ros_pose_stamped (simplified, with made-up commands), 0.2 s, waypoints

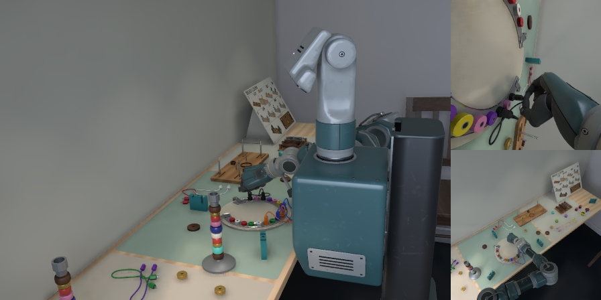R 428 -571 45, 48 -58 -65, 78 63 1, 0, tips 18 40 106, 20 49 107, 6 46 62, -10 43 56, -22 42 51. Base. Camera -61 842 699, 35 -88 -32, -93 -35 -6
pose: {position: {x: 0.4276, y: -0.5711, z: 0.0450}, orientation: {x: 0.394, y: 0.820, z: -0.173, w: 0.378}}
gripper: {position: 0.0000}
thumb: {thumb_x: 0.0176, thumb_y: 0.0403, thumb_z: 0.1057}
index: {index_x: 0.0196, index_y: 0.0493, index_z: 0.1066}
middle: {middle_x: 0.0065, middle_y: 0.0456, middle_z: 0.0620}
ring: {ring_x: -0.0102, ring_y: 0.0435, ring_z: 0.0557}
little: {little_x: -0.0219, little_y: 0.0418, little_z: 0.0507}
base: {forward: 0.0000, left: 0.0000, turn_left: 0.000}

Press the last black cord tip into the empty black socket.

pose: {position: {x: 0.4266, y: -0.5765, z: 0.0388}, orientation: {x: 0.394, y: 0.821, z: -0.176, w: 0.375}}
thumb: {thumb_x: 0.0217, thumb_y: 0.0649, thumb_z: 0.0868}
index: {index_x: 0.0255, index_y: 0.0274, index_z: 0.0869}
middle: {middle_x: 0.0065, middle_y: 0.0456, middle_z: 0.0622}
ring: {ring_x: -0.0103, ring_y: 0.0439, ring_z: 0.0554}
little: {little_x: -0.0219, little_y: 0.0425, little_z: 0.0501}
base: {forward: 0.0000, left: 0.0000, turn_left: -0.001}
